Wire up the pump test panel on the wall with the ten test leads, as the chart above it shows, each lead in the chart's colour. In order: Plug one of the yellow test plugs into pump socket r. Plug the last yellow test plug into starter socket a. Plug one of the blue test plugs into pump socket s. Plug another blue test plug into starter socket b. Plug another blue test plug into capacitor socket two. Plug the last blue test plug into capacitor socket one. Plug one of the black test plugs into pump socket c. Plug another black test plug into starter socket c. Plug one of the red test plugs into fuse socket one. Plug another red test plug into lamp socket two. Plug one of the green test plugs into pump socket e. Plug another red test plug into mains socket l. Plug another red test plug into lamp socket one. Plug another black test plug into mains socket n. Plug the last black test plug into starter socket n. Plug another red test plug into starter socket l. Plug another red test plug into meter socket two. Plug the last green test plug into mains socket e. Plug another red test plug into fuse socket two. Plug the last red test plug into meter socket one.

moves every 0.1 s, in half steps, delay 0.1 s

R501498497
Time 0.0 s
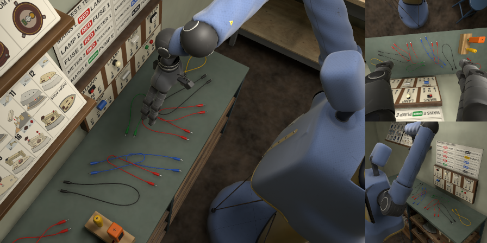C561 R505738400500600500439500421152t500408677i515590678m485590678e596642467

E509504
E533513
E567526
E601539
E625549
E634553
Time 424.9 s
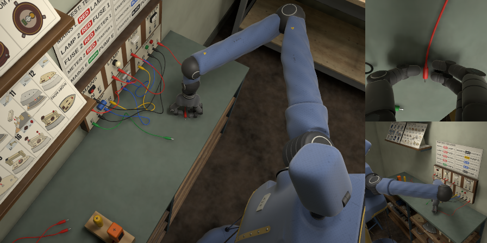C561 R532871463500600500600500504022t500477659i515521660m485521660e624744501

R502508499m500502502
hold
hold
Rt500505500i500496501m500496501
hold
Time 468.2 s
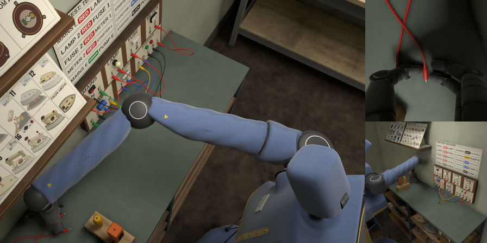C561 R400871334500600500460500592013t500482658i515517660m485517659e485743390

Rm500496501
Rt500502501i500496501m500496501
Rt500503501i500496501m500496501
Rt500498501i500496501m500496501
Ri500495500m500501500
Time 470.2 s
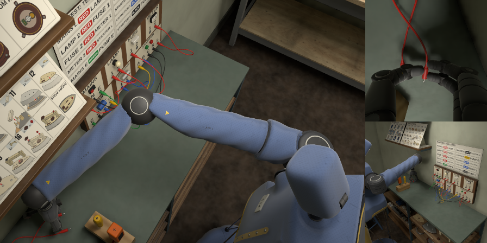C561 R400864334500600500460500592005t500485659i515511660m485512660e486739391

R524492527501504507500
R533490540502506509500
R538490547502508511500
R545488551502510511500
R551486556501514513500
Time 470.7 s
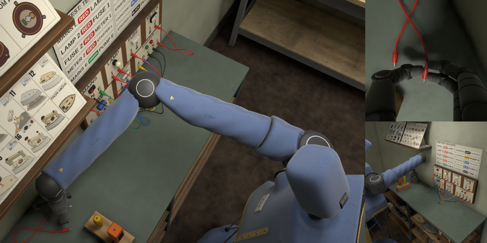C561 R408863345491600502466495594005t500485659i515511660m485512660e492734410

R558484561501518513500
R568482566499524511500
R576478566496530511500
R586476568495536512500
R594474569494544511500
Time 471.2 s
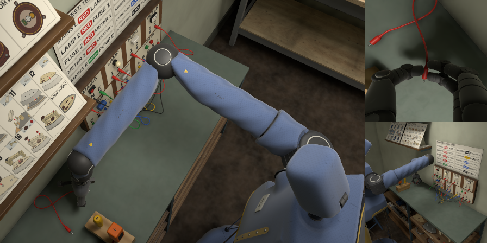C561 R427858363479598504490494599005t500485659i515511660m485512660e507731437

R600472569491552508500
R602464565490556506500e577490592
R602458559488558505500e575480577
R602450557489558502500
R601446555489558499500
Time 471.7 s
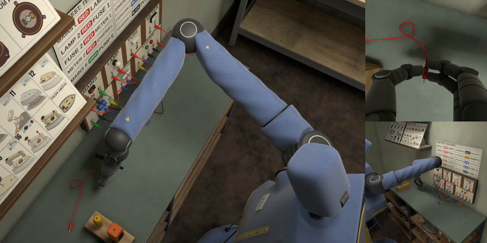C561 R453848380474596506539505592005t500485659i515511660m485512660e528726461

R598438555489558496500
R596434552488556495500
R593428549486554493500e590466554
R593424546483554493500e598466552
R590420546483554493500e608470554
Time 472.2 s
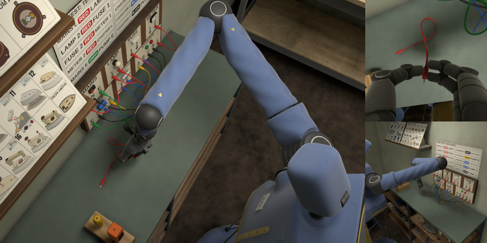C561 R479831395479598506579514559005t500485659i515511660m485512660e552718477

R589420547485554495500e614480555
R586420553485556495500e620482549
R582420558485560495500e627484546
R575422565483564493500e628490540
R569422570485566492500e622496534
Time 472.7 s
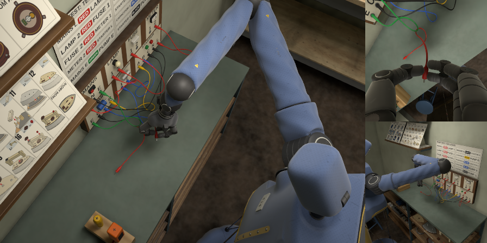C561 R501810410482598501598518508005t500485659i515511660m485512660e585713490

R558428569486562491500e607502526
R548436567489558491500e595498518
R538442565489556491500e589482508
R532444565489556491500e585470500
R531446566488554492500e583468494
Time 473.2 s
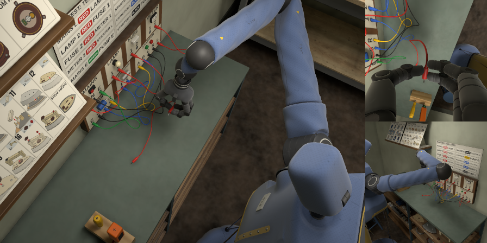C561 R514795429488599497589510455005t500485659i515511660m485512660e611710493

R528446566488554492500e581472496
R528450566489552494500e577478494
R525452566488552495500e574482491
R525452568487556498500e574488491
R526452570487558498500e576494492
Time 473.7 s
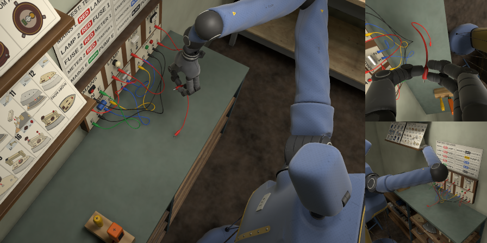C561 R521782447489599490556498417005t500485659i515511660m485512660e632704491

R526460575486562499500e575506495
R523468584484566500500e575522498
R512488590483570504500e566548506
R502512591484570506500e554572514
R484546585484564506500e534580518
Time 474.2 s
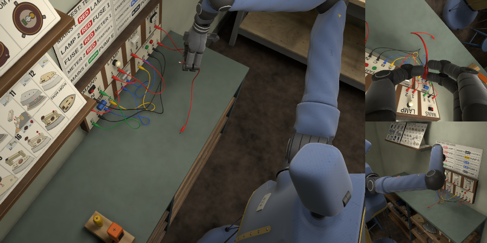C561 R525778470478596484499483401005t500485659i515511660m485512660e650712492

R468578573487554506500e517574517
R453592562490542506500e502558514
R447588554492534507500e491538511
R440572553495528507500
R434550552498520507500
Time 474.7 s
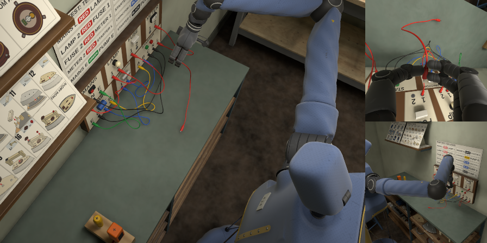C561 R512799487469593483463472411005t500485659i515511660m485512660e648722495

R429526549500512506500
R426508543e436464500
R430504535e435474501
R437508525t500503499m500497499e440506507
R448518519t500504498i500497499e445524510
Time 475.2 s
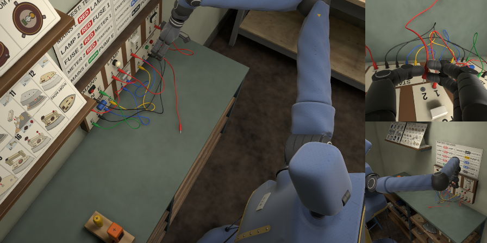C561 R494804499466593484459470414003t500485658i515511660m485512660e632717496

R455522513m500497499e455526510
R464522507t500505497i500496498m500496498e465530509
R473518502e473532508
R482514500t500506497i500495498m500495498e478524506
R487508498e486520505
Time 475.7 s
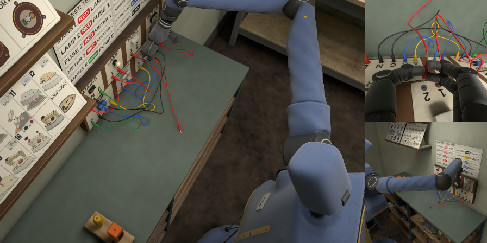C561 R485811502466593484459470414003t500486658i515510660m485511660e623722498

R493504498e490514504
Rt500507496i500494497m500494497e494510502
hold
Rt500508495i500493496m500493497
hold
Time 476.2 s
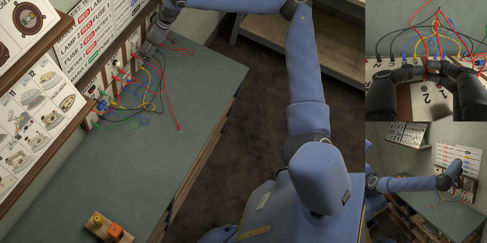C561 R484812502466593485460470413002t500486659i515510660m485511660e622724498

Rt500509495
Rt500510494i500492495m500492496
R493492498
R484490500e479502500
R481490503t500511493i500491495m500491495e474508501
R486496505e479514503
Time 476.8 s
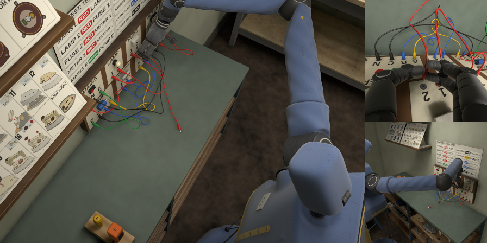C561 R482811503465593485460470413002t500486659i515510660m485511660e619724498

R490498504
R491498502
R494498500
R496498498
R496498498
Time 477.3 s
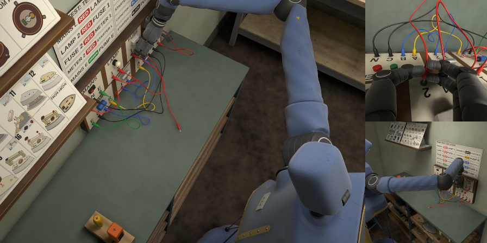C561 R479811504466593484460470413002t500486659i515510660m485511660e617725498

R499496498
hold
hold
hold
R500498497
hold
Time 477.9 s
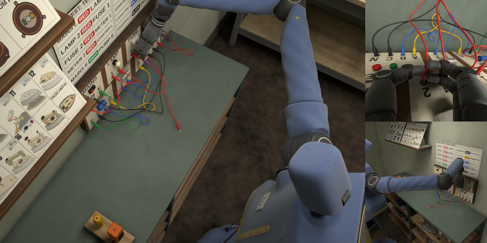C561 R478811504465593485460470413002t500486659i515510660m485511660e616725498

hold
hold
hold
R499498498
hold
R499498498
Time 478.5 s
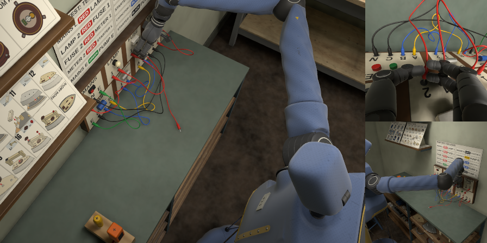C561 R478811504465593485460470413002t500486659i515510660m485511660e616725498

hold
hold
hold
hold
R499494498500502500500
R500488500501502502500t500509495i500493496m500493497
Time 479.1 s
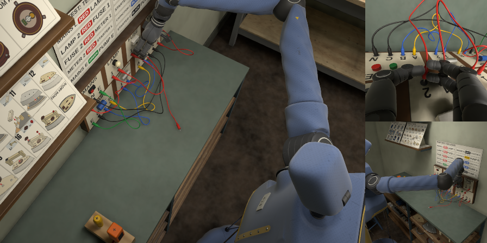C561 R478811504465593485460470413002t500486659i515510660m485511660e616725498

R498486501502504506500t500508496i500494496m500494497
R498484501502508509500t500507496i500495497m500494497
R498482501502508509500t500507496m500494497
R497482503502506509500m500495497
R496484501502504506500t500507496i500496498
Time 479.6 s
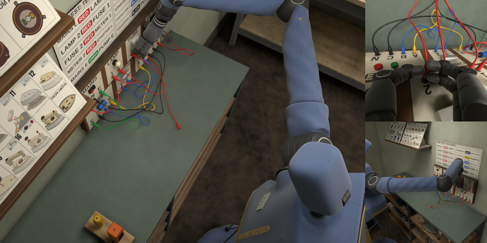C561 R478810505460591488457469415002t500485660i515509660m485511661e621727499

R496486501503502503500t500507496m500495497
R496488501
R496488501t500507496
hold
Rt500506496
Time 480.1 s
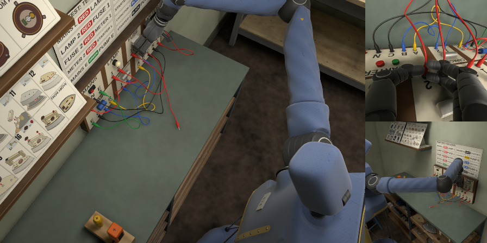C561 R477808506459590489456470416003t500485660i515509660m485511660e622727499

Rm500495498
hold
hold
hold
hold
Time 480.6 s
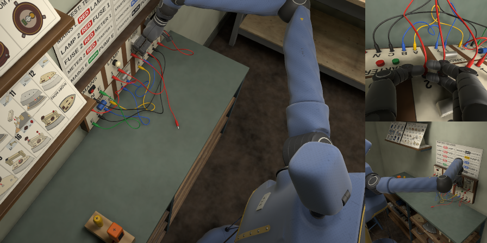C561 R477808506458590489456470416003t500485660i515509660m485511661e622727499

hold
hold
hold
hold
hold
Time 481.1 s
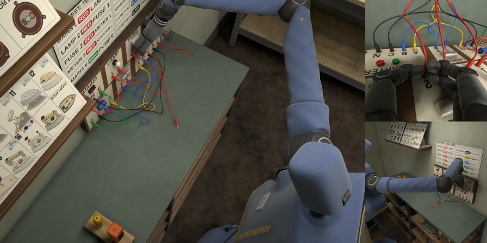C561 R477808506458590489456470416003t500485660i515509660m485511661e622727499

R497492497
R495492497t500511493i500493496m500492495
R493490498501502504500t500517489i500488493m500487492
R492488499502502506500t500521486i500485491m500484490
R492486499505502509500
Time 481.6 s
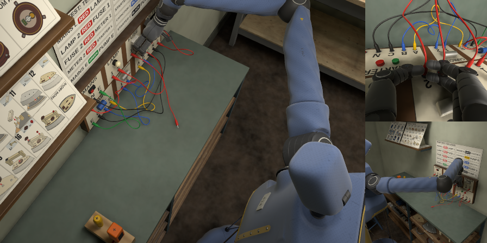C561 R477808506457590490455469416002t500485660i515509660m485511661e623728499

R490486501506502510500t500521485m500484490
R490486501506504513500i500485491m500484490
R487486501508504515500t500522484
R487488501508504515500i500483491m500494498
R486490499508504515500
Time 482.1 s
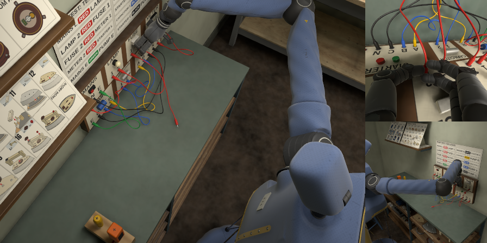C561 R476807507450586496455470416000t500486660i515509660m485499654e629731499

R489492496506502513500
R487490498506502513500
hold
R487490501502500506500
hold
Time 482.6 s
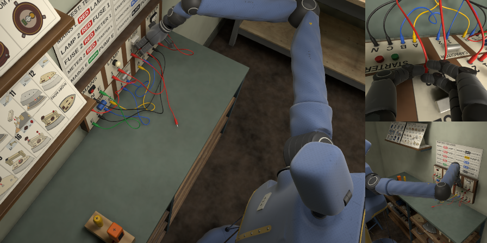C561 R476808507443582501455470416000t500486660i515509660m485499655e633734499

hold
R496494498
R502496496
R505496496
Rt500522485i500482490m500495497
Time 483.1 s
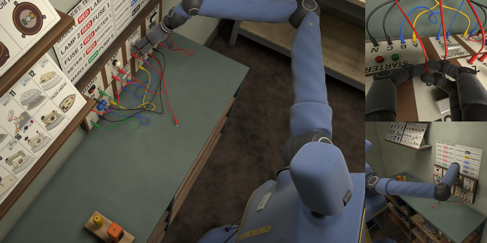C561 R476808507443582501455470416000t500486660i515509660m485499655e635735499

hold
hold
Rt500519486i500484491m500497498
Rt500508491i500495495m500507501
Rt500495497i500507498m500515503
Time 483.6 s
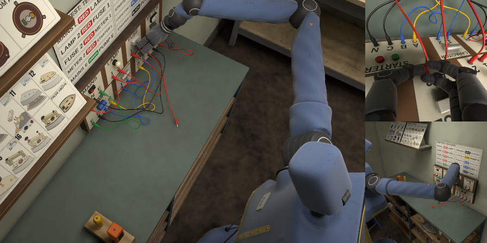C561 R476808507442582501455469416000t500487661i515510661m485499655e635736499

R500494494t500490500i500512500m500521505
Rt500488501i500512500m500517504
Rt500493500i500508501
Rt500498499i500503500
hold
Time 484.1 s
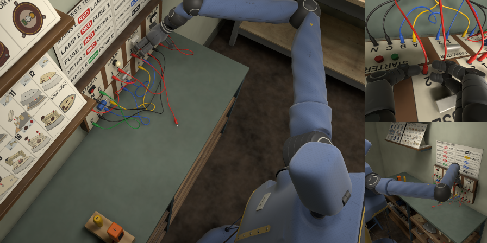C561 R476808507442581501456470416023t500476659i515522660m485521660e635736499

Ri500499500
hold
hold
hold
R514482495
R530466492
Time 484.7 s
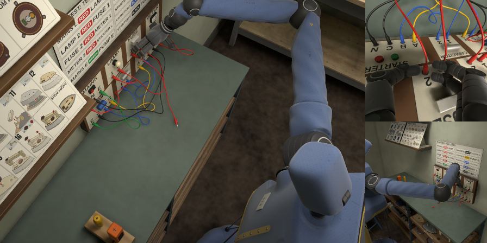C561 R477807507442581501456470416022t500477659i515521660m485521660e636736499

R545456485
R555458478500498500500e547506493
R569468466505490496500
R580480454509480492500
R581506438521462487500
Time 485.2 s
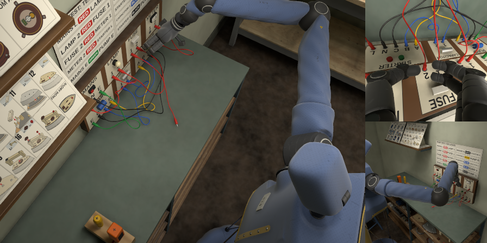C561 R491799502443582500459472413022t500477659i515521660m485521660e650740498

R579528426528446484500
R568542425531438484500
R557546429531434484500
R547550432530432482500
R538550437528432481500e481484503
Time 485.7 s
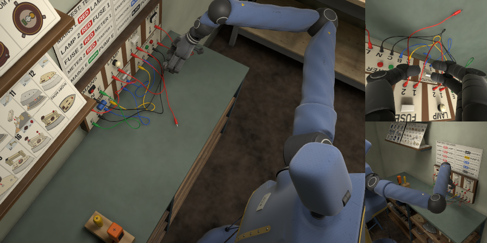C561 R509808484454589496507499400022t500477659i515521660m485521660e655744497

R531548441527434482500
R527544442527434485500
R528542441525434486500
R528534444524434487500
R528528444521434487500
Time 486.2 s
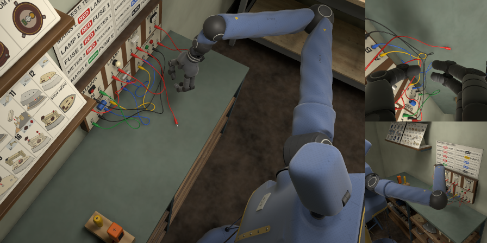C561 R518821469469595496563517424022t500477659i515521660m485521660e648739498

R527522442518434487500
R524522442515432487500e466476503
R519526446512432487500
R513538451512434487500
R506552458511436485500
